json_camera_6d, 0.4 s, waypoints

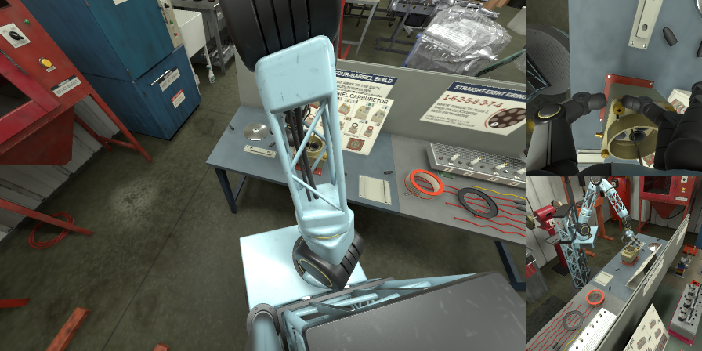R 133 -121 885, 5 48 87, 15 -87 47, 23, tips 0 -24 158, 30 124 157, 0 22 160, -30 124 157. Base. Camera 1614, 0 -55 -83
{"arm": {"position": [0.133, -0.121, 0.885], "rotation": [-0.988, -0.108, 0.111, 0.148, -0.869, 0.472], "gripper": 0.023, "thumb": [0.000, -0.024, 0.158], "index": [0.030, 0.124, 0.157], "middle": [0.000, 0.022, 0.160], "ring": [-0.030, 0.124, 0.157]}, "base": [0.000, 0.000, 0.000]}

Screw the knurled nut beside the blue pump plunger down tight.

{"arm": {"position": [0.169, -0.129, 0.887], "rotation": [-0.989, -0.106, 0.107, 0.144, -0.870, 0.471], "gripper": 0.022, "thumb": [0.000, -0.024, 0.157], "index": [0.030, 0.124, 0.157], "middle": [0.000, 0.020, 0.159], "ring": [-0.030, 0.124, 0.158]}, "base": [0.000, 0.000, 0.000]}
